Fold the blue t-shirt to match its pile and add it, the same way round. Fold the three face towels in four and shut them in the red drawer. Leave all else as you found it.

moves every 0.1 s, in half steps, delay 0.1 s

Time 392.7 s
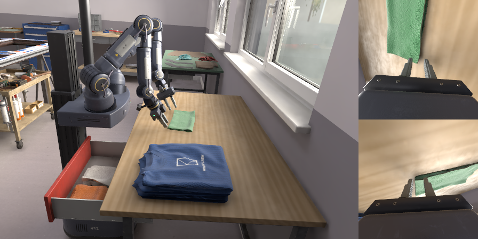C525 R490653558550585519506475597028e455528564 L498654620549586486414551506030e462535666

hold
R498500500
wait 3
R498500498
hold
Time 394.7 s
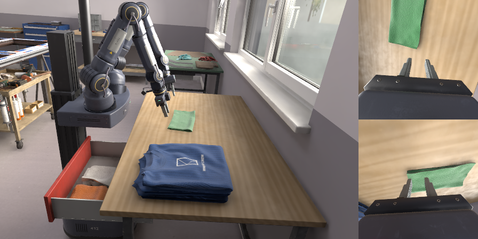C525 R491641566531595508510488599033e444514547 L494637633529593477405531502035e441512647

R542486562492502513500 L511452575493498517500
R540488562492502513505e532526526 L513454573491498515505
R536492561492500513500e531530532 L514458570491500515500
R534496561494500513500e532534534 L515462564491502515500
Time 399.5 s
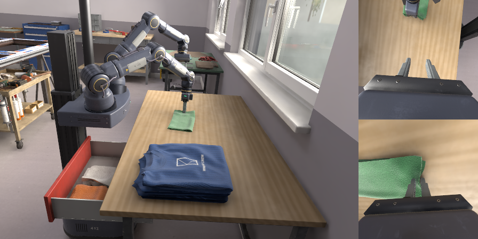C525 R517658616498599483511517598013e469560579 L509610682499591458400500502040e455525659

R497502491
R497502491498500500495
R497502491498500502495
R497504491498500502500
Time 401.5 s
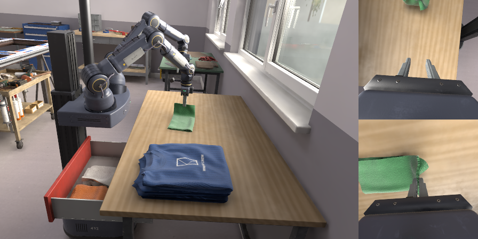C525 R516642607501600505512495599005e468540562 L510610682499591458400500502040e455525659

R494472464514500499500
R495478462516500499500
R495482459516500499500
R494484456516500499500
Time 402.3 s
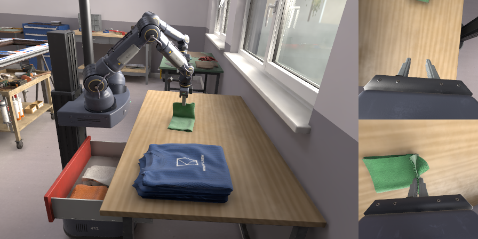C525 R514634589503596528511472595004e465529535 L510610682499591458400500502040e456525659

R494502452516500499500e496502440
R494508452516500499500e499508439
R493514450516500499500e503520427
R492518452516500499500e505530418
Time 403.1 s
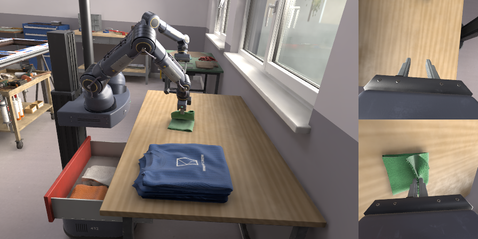C525 R512640570505587549510451586004e464536504 L510610682499591458400500502040e456525659

R496522475511500498500e500544443
R497520481508500499500e502540456
R496514489506500499500e501532470
R497506495504500499500
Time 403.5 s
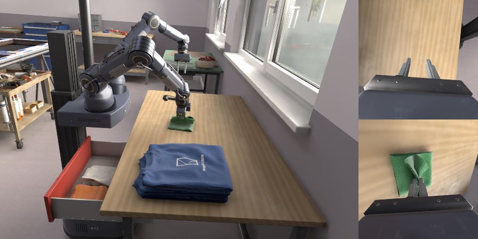C525 R511645565506583555510445583004e464545492 L510610682499591458400500502040e456525659

R498500500502500500500
hold
R498500500
hold
hold
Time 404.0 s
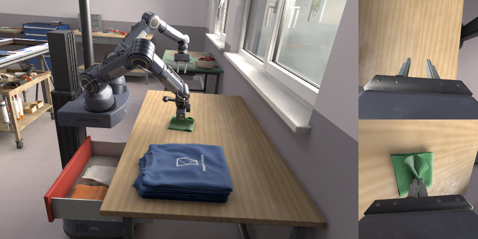C525 R511645565506583556510444582004e464547490 L510610682499591458400500502040e456525659

hold
R498500500
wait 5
R496502497502500500500
R497506493506500499500e498522477
R496512489508500499500e496536465
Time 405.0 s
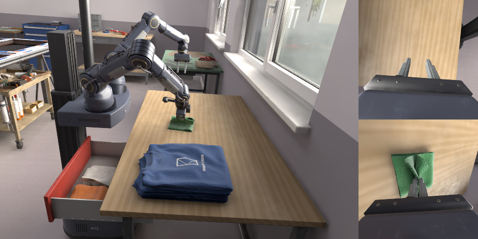C525 R511646564506582557510443582004e464547489 L510610682499591458400500502040e456525659

R497514485511500498500e493544458
R497516485513500498500e491548458
R497516485513500498500e489548459
R497518485514500499500e487556457
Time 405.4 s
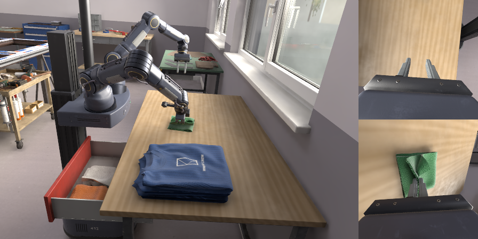C525 R511650561507577563509437577004e462556481 L509610682499591458400500502040e456525659

R499516486514500499500e485558459
R498514487513500498500e486550467
R497508491508500499500e490538478
Re496524489
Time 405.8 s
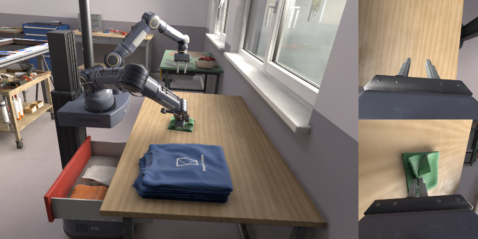C525 R510653558507571570508430571004e459567473 L510610682499591458400500502040e456526659

R498500500
hold
hold
R499500496498500500500
R498500489496500499500
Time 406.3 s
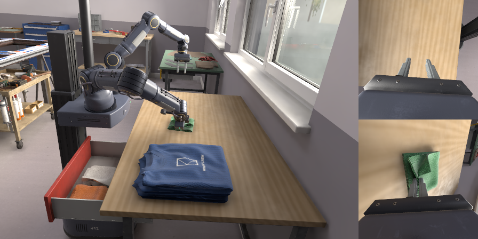C525 R510653558507571570509429570004e458570471 L510610682499591458400500502040e456525659

R496498487496500499500e495500495
R496498487496500501510e493504493
R498498489496500501500e496500497
R497498491496500499524e496500497
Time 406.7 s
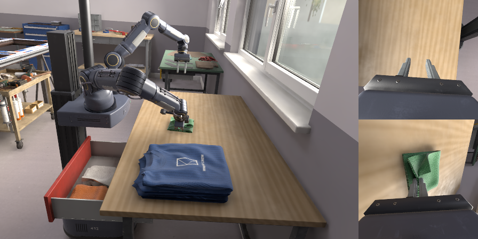C525 R510654556507573568509432572004e457569470 L509610682499591458400500502040e456525659

R496494487496500499500e491500492
R494494477494500501530e489496492
R496490467492500501500e482494487
R494490464492500501500e480500484
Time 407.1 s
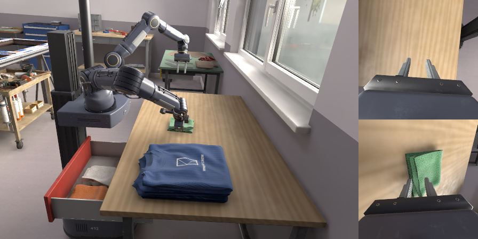C525 R510653552507576565509435575034e455568469 L510610682499591458400500502040e456525659

R496492477e488502490
Re496500497
hold
hold
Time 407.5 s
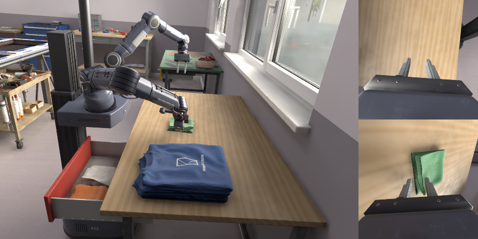C525 R509651548507577563509437577034e452568467 L509610682499591458400500502040e456525659

R498498500
hold
R498494500498502502500
R500488500495506507500
R502478500492512511503
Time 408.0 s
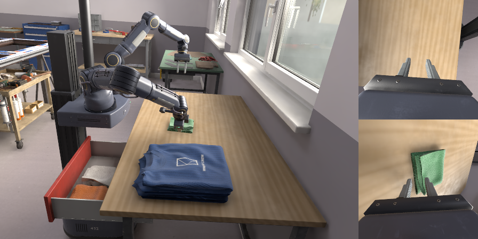C525 R509651548507578562511438578034e452567467 L510610682499591458400500502040e456525659

R502468500489516516500
R502464502488520520500
R504468503488520520500
R504476503486520520504
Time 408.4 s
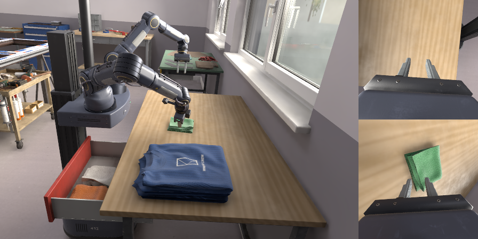C525 R510644548503584554531448579037e455555474 L509610682499591458400500502040e456525659

R506480503487522518500
R507484507487524516500
R506488509487524516500
R506488511487524516500
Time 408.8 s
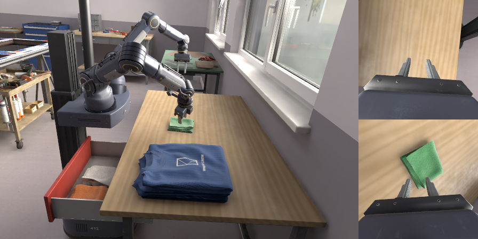C525 R512641549500589546549459577039e457549480 L510610682499591458400500502040e456525659

R508488514487524516500
R507488516487524516503
R509490516487524516500
R509492516487524516500
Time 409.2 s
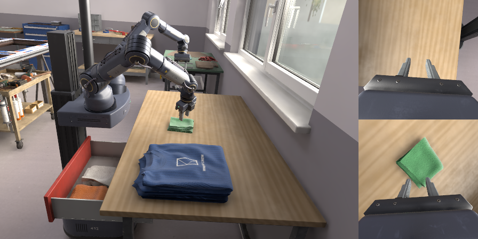C525 R514638552497593538567474570039e461544489 L510610682499591458400500502040e456525659

R507492518487524516500
R507494518487522516500
R507494518487524516500
R507496516485524516500
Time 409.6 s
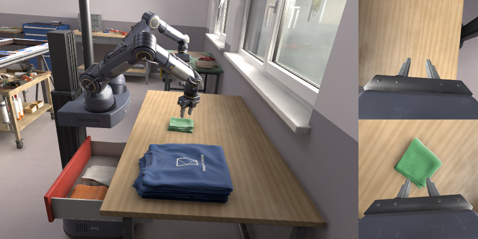C525 R516637556491595530581490558042e465542497 L509610682500591458400500502040e455525659

R506498513485524514500
R506500513486526512503
R506502511486526510500
R508504512486526510504
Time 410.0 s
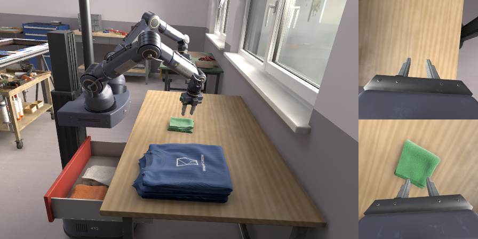C525 R518637559486597522591504542042e469541506 L510610682499591458400500502040e455525659

R508506512486526510500
R506508509486526508500
R506510509484528507500
R506510509484526509500
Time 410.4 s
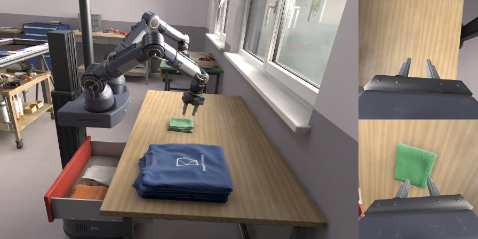C525 R520639561483597514597514522046e473542514 L510610682499591458400500502040e455525659

R506512511486526510500
R504514509486526510503
R504516509484528507500
R504514509487524506500
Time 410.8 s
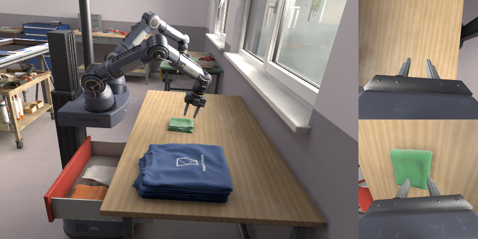C525 R522642564477597507597523496046e477546524 L510610682499591458400500502040e455525659

R503512505491518506500
R502508502495510503500
R498504500498504502500
R498498500
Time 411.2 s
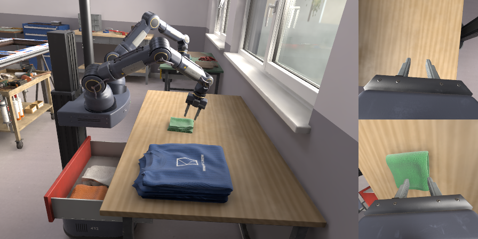C525 R522644565474597504596526487049e479549527 L510610682499591458400500502040e455525659

hold
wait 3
R500506498
R502512498
R502520498500498500500
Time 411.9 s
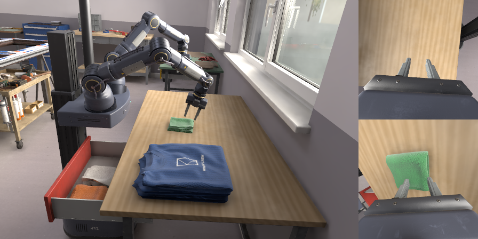C525 R523645565474597504596526486049e479549527 L509610682499591458400500502040e455525659

R502526498
R502530498500498500500
R500530498
R500530498
